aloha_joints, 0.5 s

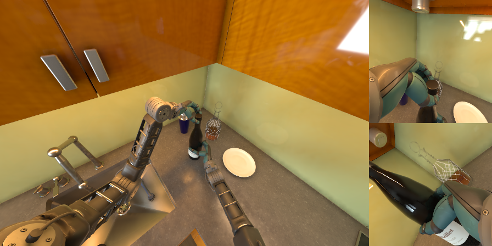R joints 53 -14 -85 28 -138 -25 -75, 618 273 123, -3 100 0, 100 3 0, 79, tips 15 4 124, 21 104 125, 4 93 126, -13 95 122. L joints 30 19 4 115 27 -87 48, 615 269 347, 39 -53 -75, -88 -46 -13, 40, tips 15 -20 124, 24 -75 125, 6 -75 125, -10 -40 66. Torso joints 489. Base. Camera 225 50 742, 57 44 -70, 61 -79 0
[0.526, 0.331, 0.064, 2.015, 0.472, -1.511, 0.845, 0.41, 0.015, -0.020, 0.124, 0.024, -0.075, 0.125, 0.006, -0.075, 0.125, -0.010, -0.040, 0.066, 0.930, -0.249, -1.485, 0.492, -2.401, -0.440, -1.305, 0.83, 0.015, 0.004, 0.124, 0.021, 0.104, 0.125, 0.004, 0.093, 0.126, -0.013, 0.095, 0.122, 0.489, 0.000, 0.000, 0.000]

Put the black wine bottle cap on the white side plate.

[0.532, 0.338, 0.086, 1.991, 0.537, -1.499, 0.794, 0.40, 0.015, -0.022, 0.124, 0.024, -0.072, 0.125, 0.006, -0.071, 0.125, -0.010, -0.040, 0.066, 0.931, -0.249, -1.485, 0.493, -2.400, -0.435, -1.304, 0.67, 0.019, 0.051, 0.114, 0.021, 0.088, 0.129, 0.004, 0.080, 0.124, -0.012, 0.089, 0.123, 0.489, 0.000, 0.000, 0.000]
